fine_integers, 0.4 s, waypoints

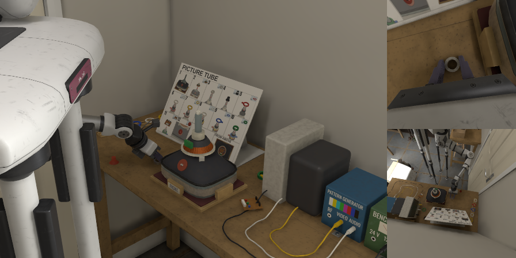R 777 -240 778, 44 -45 -78, -72 -70 0, 35. Base. Camera -714 -422 1635, 90 3 -44, 4 -100 0
77722,-24027,77814,25261,-10712,8875,3467,0,0,0

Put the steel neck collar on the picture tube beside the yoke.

77496,-24230,84658,25205,-10794,8862,3024,0,0,0
